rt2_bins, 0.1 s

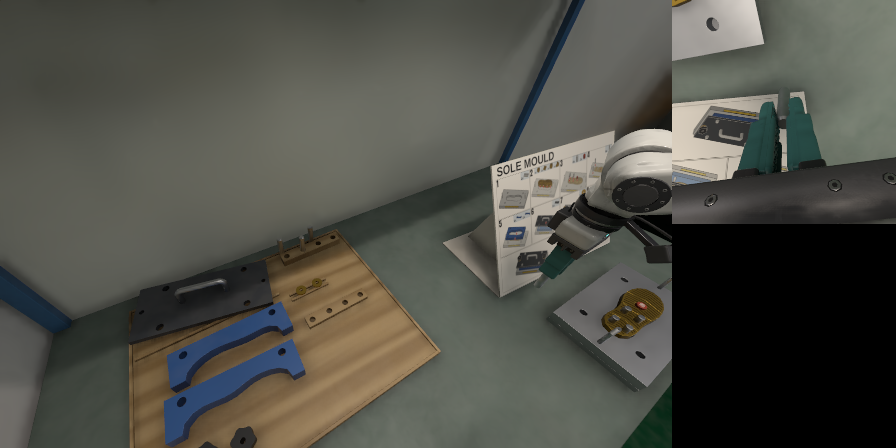R 538 -378 136, 0 0 -100, 10 100 0, 12. Base. Head -35 42. Camera 511 147 541, 61 -42 -67, -57 -82 0

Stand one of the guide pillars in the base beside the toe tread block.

0 113 112 128 128 128 128 255 128 128 128 128 128
